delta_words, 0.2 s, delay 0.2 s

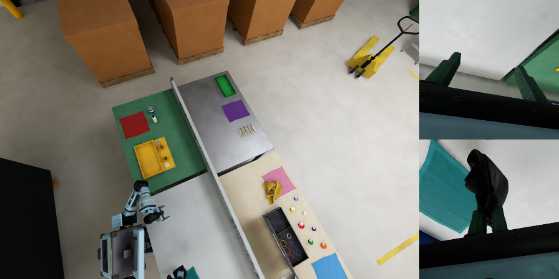R -152 1759 -509, 1 100 1, 12 -1 99, 9. L -321 1755 -24, 44 87 24, -48 0 88, 90. Base. Camera 1970, 4 93 37, 100 -5 0

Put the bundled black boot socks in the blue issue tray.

R near 1 tipaway 0 close 5 L near 1 B517441493
